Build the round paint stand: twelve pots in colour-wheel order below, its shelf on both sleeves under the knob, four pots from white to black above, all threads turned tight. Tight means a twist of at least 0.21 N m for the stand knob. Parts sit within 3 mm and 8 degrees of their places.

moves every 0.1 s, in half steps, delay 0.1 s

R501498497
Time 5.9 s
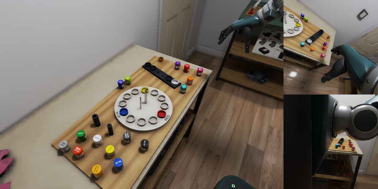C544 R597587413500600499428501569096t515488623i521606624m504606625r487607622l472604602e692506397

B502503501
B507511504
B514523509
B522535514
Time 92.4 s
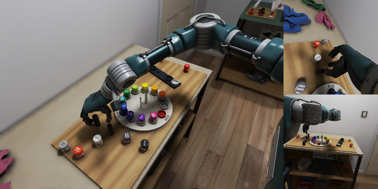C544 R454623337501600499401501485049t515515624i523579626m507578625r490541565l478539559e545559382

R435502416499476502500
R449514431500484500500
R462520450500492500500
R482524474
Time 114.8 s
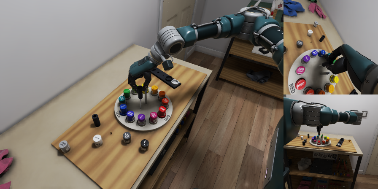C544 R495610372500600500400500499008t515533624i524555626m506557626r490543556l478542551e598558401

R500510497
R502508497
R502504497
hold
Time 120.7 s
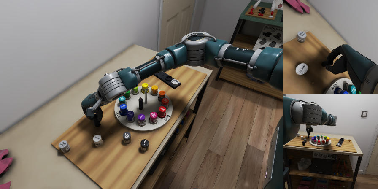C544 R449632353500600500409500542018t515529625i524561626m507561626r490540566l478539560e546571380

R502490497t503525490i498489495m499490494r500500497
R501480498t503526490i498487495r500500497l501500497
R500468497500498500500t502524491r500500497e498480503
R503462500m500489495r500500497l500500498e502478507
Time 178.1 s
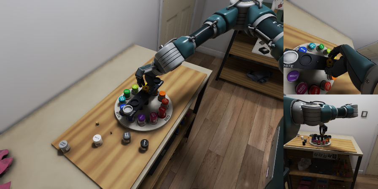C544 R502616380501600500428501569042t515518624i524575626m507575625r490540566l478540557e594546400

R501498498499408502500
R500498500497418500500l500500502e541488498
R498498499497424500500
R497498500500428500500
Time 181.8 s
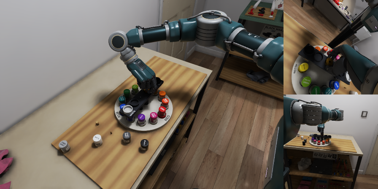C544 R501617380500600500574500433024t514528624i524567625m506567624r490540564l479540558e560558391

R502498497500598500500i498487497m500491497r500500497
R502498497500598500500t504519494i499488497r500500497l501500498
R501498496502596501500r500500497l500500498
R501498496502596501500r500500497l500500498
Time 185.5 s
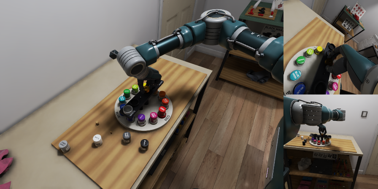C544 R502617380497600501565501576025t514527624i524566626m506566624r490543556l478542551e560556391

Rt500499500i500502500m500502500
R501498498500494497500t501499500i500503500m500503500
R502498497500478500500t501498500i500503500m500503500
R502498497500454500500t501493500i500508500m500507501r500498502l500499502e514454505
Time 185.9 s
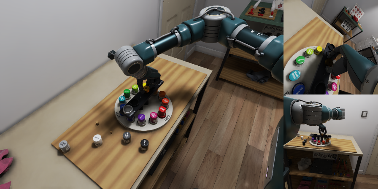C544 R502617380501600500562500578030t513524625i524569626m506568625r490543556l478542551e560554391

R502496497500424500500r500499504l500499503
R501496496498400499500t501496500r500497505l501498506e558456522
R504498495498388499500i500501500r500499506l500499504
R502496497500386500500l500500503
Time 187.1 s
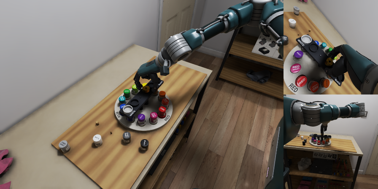C544 R503617380502600500402502518043t515518625i524575626m506576625r490540566l479539559e602544400

R500498500499432502500
R498498499500434500500
R498500499500432500500
R500498497500428500500
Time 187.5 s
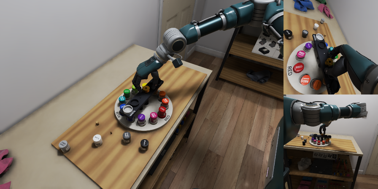C544 R502616380501600500404501471043t515518625i524575626m506576625r490540566l479539559e602546400

R502498497499422502500
R501498496500410500500
R501500496500396500500e425528497
R498500496500388500500
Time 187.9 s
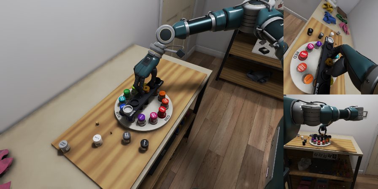C544 R502616380501600500437501423043t515518625i524575626m506576625r490540566l479539559e592552400

R498500496497386500500e397514485
R500500497498386499500
R500498497500386500500e395502471
R501498496502386501500
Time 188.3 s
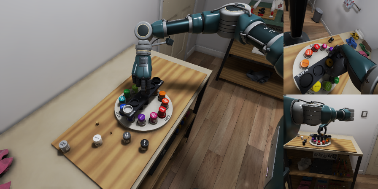C544 R502617380501600499512499401043t515518625i524575626m506576625r490540566l479539559e572555396

R502498497503386500500e413494464
R501502498503386500500
R500502500503390500500e435488467
R501502498503414500500
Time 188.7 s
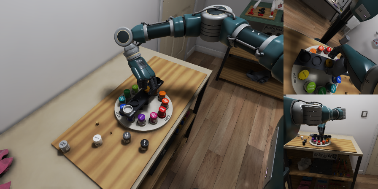C544 R502617380500600498580499439043t515518625i524575626m506576625r490540566l479539559e557553390

R501498498503442500500e476482485
R501500498503470500500
hold
hold
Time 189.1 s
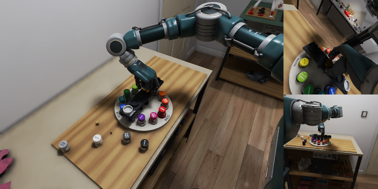C544 R502617380501600499596499472043t515518625i524575626m506576625r490540566l479539559e554551388

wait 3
R501500498
hold
hold
R501500498t500506500i500493500m500495500
R500500497
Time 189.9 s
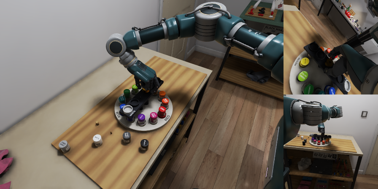C544 R502617380501600500596499472041t515519625i524574626m506575625r490540566l479539559e554551388

R500500497500502500500i500493500m500495500
Rt500505500i500493500m500495500
R500498497500508500500t500504500i500493500m500495500
R500498497500520500500t500505500i500498499m500495500
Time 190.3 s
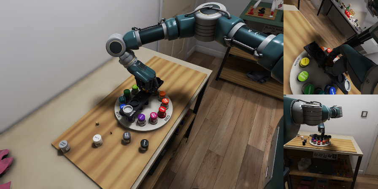C544 R502617380501600500595499469027t515526625i524566626m506568626r490540566l479539559e554551388

R500498497500542500500t500501500i499496499m500499500
R500500497500570500500t501513496i498490497m500494497r500500499l500500499
R501500498500590500500t503523493i497485496m500489495r500500497l500500497
R500498497502598501500t503523492i497485495m500488495l501500497
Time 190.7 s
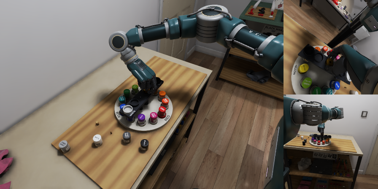C544 R502618380501600499573499431024t515528624i524565626m506567625r490540565l479539558e559554391

R500498497502600501500t503522493i497485496r500500497
R500498497500600500500t503525491i497483495m499487495r500500497l501501498
R500498497500598500500t503529489i497481494m499485494l500500498
R500498497502584501500t504531488i497480493m500484494r500500497l500500498
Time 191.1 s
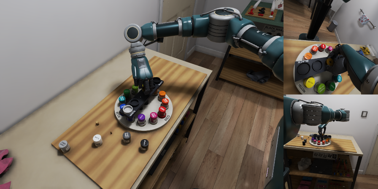C544 R502618380502600499511499401023t515529624i524565626m505566625r491540561l479540555e574557397

R500498497502566501500m500485494r500500497l500500498
R500498497502556501500l500501498
R500498497502554501500t504529489i496482494m499486495r499501498l500501498
R498498499500554500500t504530488i496482493m500486494
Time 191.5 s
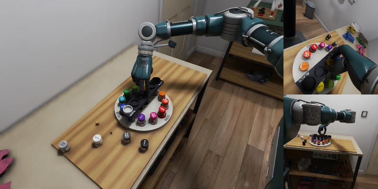C544 R502618380501600500467500406022t515528624i525564626m505565625r490540558l479540553e586557400

R498498499500552500500t504529489m500487495r500501498l500501499
R500498497502552501500t503524492i496485495m500490496l500501499
R501498498503554500500t503527490i496483494m500489495r500501499
R501498498503554500500t503530488i496482493m500487494r499502499l500501499
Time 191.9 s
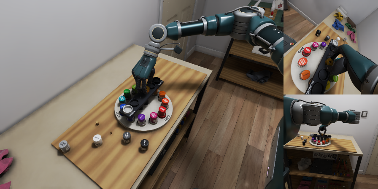C544 R502618380502600500435501424022t515528624i525564626m505565625r490541556l478541551e595557401

R498498499500554500500t503531487i496481493m500486494
R498498499500554500500t503529489i496482494m500488495
R500498500502554501500t504532487i496481493m500487494
R501498498502554501500
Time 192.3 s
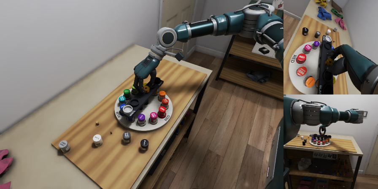C544 R502618380502600499411501454022t515528624i525564626m505565625r490543556l478542551e601555401

R501498498503554500500
R498498499501554498500
R498498499500554500500t504528489i496482494m500488495
R500498500500554500500t505532487i496481493m500487494
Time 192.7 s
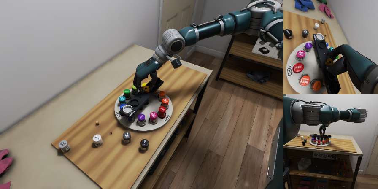C544 R502618380501600499400501490022t514528624i525564626m505565625r490543556l478542551e604553401

R500498500503552500500
R500498500503542500500
R500496500500530500500
R499496502500522500500
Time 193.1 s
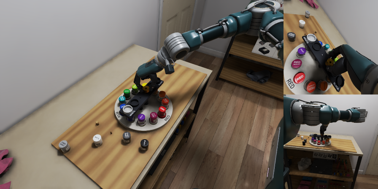C544 R502618379501600498402501519022t511528624i525563626m506566625r490543556l478542551e604553401

R499498502501520498500t509532487m500486494
R500498500501520498500
R502498501501520498500t511532487
R502498501501520498500
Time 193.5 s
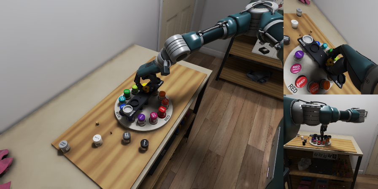C544 R502618379500600498405501532022t511528624i525563626m506566625r490543556l478542551e602554401

R502498501501520498500
R502496501501520498500
R502496501501520498500t513532487
R501498498501520498500
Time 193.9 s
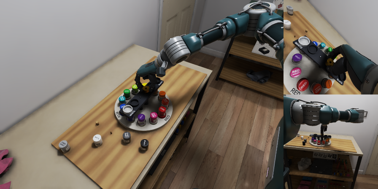C544 R502618380500600498410501544022t510528624i525563626m506566625r490543556l478542551e600554401

R501498498501520498500
R501498498501520498500
R501498498501520498500t515532487i496481493
R501498498501518498500
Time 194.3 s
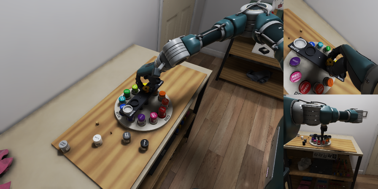C544 R502618380501600499416501555021t510528624i525563626m506565625r490543556l478542551e598555401

R500498497500494500500
Rt516533486i495480492m499487495
R501498496
hold
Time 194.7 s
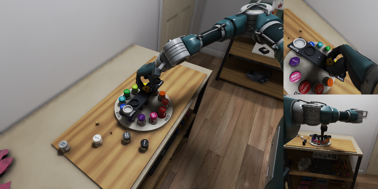C544 R502618380500600499415501552021t512528624i526563626m506564624r490543556l478542551e599555401

hold
R501498496500504500500
R501498496500510500500t516533486
R499498494500516500500
R499498494500520500500
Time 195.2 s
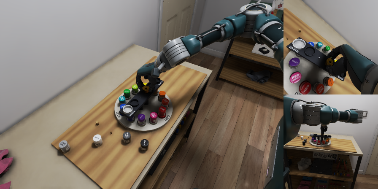C544 R502618380500600498418501557021t512528624i526563626m506564624r490543556l478542551e598555401

R499498494500520500500
R499498494500520500500t517533485i494479491m500488495
R499498494501516498500
R499498494501510498500
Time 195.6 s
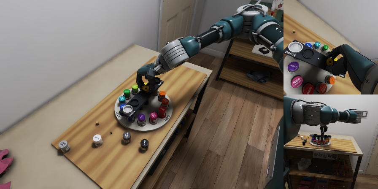C544 R502618380500600499425501566022t512528624i524564626m506565624r490543556l478542551e595556401

hold
R501498496t518534485i496479492
hold
R500498497500500500500
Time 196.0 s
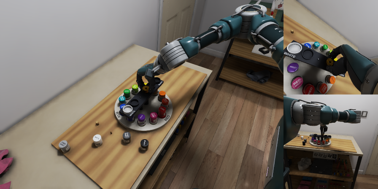C544 R502618380500600499426501567022t512528624i523564626m506564624r490543556l478542551e594556401

hold
hold
hold
R499498494502504501500t512523492i498486495m499492497
R499498494503504500500t503505499i500497499m500498499
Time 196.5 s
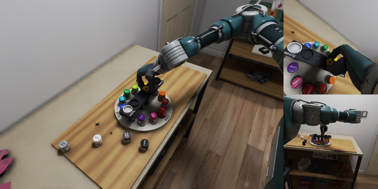C544 R502618380500600499425501566022t513528624i523564626m506564624r490543556l478542551e595556401

Rt500499500i500501500m500501500
Rt501499500i500501500m500501500
Rt502499500i499502500m500502500
R501496496t502498500i499502500m500502500
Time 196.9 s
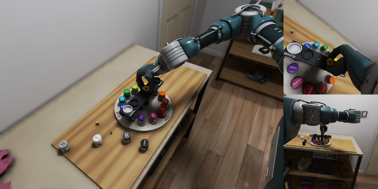C544 R502618380501600500426500567027t511525624i523566626m506566625r490543556l478542551e594556401

R501488496t502494500i500507500m500507500r500499502l500499501
R500480497t503488500i501511500m500513500r501497503l501497503
R501470498t502491500i501510499m500511500r500498506l500499504
R499466494t501495500i501505499m500505500r500499504l500499503
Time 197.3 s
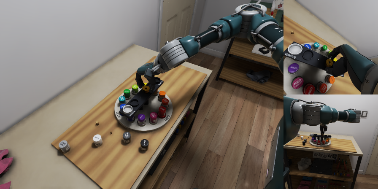C544 R502615380501600500426500568044t514517624i523575626m506577625r490541558l478540553e594555401

R484474478500498500500l501499506
R465486460500496500500t500501500m500499500r500501504
R446496441500494500500e430496491
R435502430502490501500r500500502e415500485
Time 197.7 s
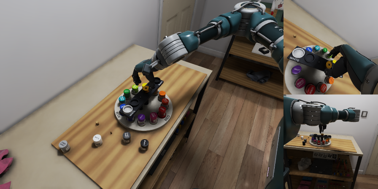C544 R497611375501600500425501566049t515515624i524578625m506579625r490541563l479539559e585553400

R429508424502488501500r500500502e409504478
R431510425500488500500e412508475
R433510426500486500500r500500501e415506470
R432510423500486500500e419506465
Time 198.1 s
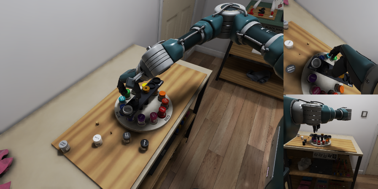C544 R483612360501600500420500560048t515515624i524578625m506579625r490541566l479539559e567554394

R432510423500486500500e419508461
R432510423499486502500
R431512425499486502500
R433518426502488501500
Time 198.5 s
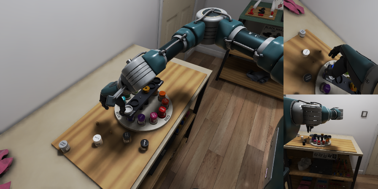C544 R468615345501600500414501551048t515516624i524578625m506579625r490541566l479539559e550556386

R438528432502490501500e435516447
R448538442e445522450
R466546462499496502500e466528465
R484548481e483530480
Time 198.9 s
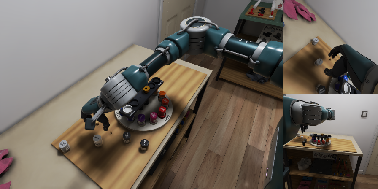C544 R456621332501600500411500546048t515516624i524578625m506579625r490541566l479539559e539561376

R498540493e494526491
R502530497e498516496
R501520498e498512496
R500512500
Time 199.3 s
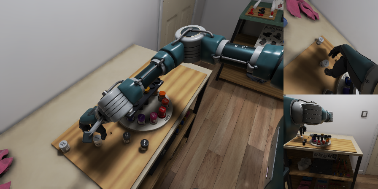C544 R455629331500600500411500545048t515516624i524578625m506579625r490541566l479539559e539564375

hold
hold
hold
R501514496t500503500i500497500m500498500
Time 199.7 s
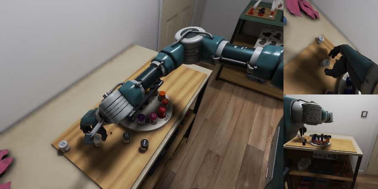C544 R455630331500600500411500545048t515516624i524578625m506579625r490541566l479539559e539565375

R500526497t500508500i500492500m500492500
R500532497t500512500i500489500m500488500
R500526497t500511500i500489500m500488500
R501518496t500510500i500490500m500489500
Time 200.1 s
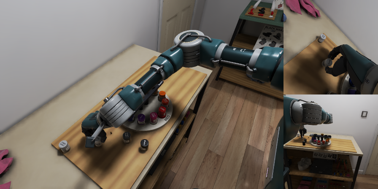C544 R455636331500600500411500545027t515526624i524568625m506568625r490541566l479539559e539568374

Rt501501500i500499500m500499500
Rt502512496i499496498m500496497r500500498l500501498
Rt503523492i498491497m500492496r500500497l500500497
R501500498t503526490i498488496m499489495
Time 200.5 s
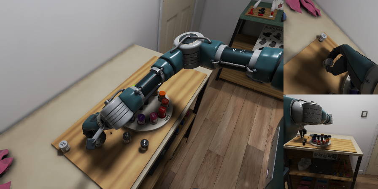C544 R455636331500600500411500545024t515528624i524566625m506566625r490541564l479539558e538569374

R501488498t503526491i498486496m499487495r500500497l501500497
R501474498499500502500i498485496r500500497
R501456498l501501498e503472510
R504442501t502525491r500500497l500501498
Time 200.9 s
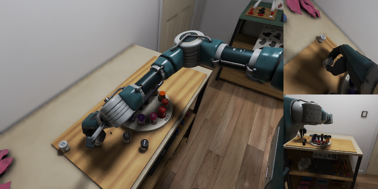C544 R455632331499600499411500545022t515529624i524566625m505565624r490541561l479540555e539566375

R514426508
R529416518r500501497l500500498
R545420533
R559432545501502498500r500501498l500501498e555458547
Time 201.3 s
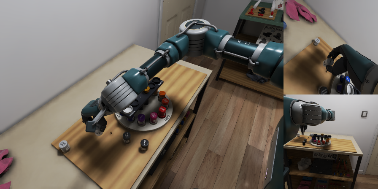C544 R460616335499600499411500545022t515529624i524566625m505565624r490541558l479540552e544558381

R567448554501504498500e567466551
R573460556500504500500
R572470555498504499500m500488496r499501499l500501499
R567476551500504497500e576484538
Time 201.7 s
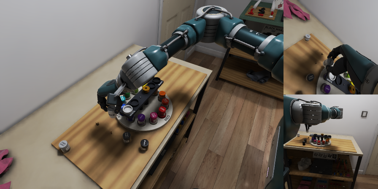C544 R475607347499600499412500548022t515529624i524566625m505565625r490542556l478541551e560553391

R554488542e562488530
R542502528501502498500e547496520
R522512514e526508512
R508524503e509516504
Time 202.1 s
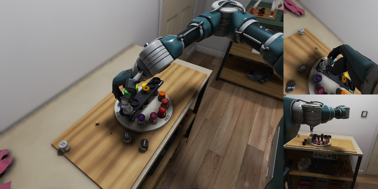C544 R484607354500600499413500549022t515529624i524566625m506565625r490542556l478542550e569552395

R498518499e502512501
R500516497e500510500
Re502504501
hold
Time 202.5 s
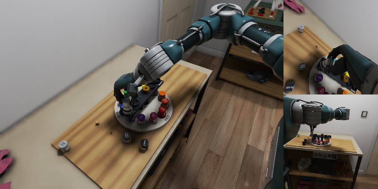C544 R483610354500600499413501549022t515529624i524566625m506565625r490542556l478542550e569553395

hold
hold
R501500496
R501502496
R501506496
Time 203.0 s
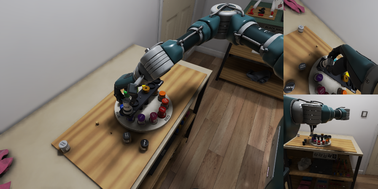C544 R483610354500600499413500549022t515529624i524566625m506565625r490542556l478542550e569553395

R502508497
R501510498
R501510498
R500512497
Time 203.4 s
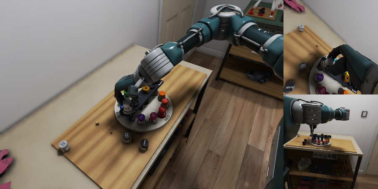C544 R484612354500600499413501549022t515529624i524566625m506565625r490542556l478542550e569555395

R501510496502500501500
R500508497
R501504498
hold
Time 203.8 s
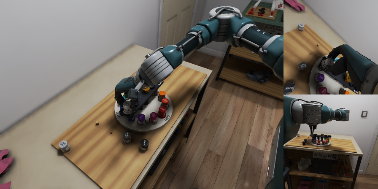C544 R484614354500600500413500549022t515528624i524566625m506565625r490542556l478542550e569556395

hold
Rt502522493i498488496m500490496
Rt501509498i499495499m500496499
Rt500499500i500501500m500501500
Rt500499500
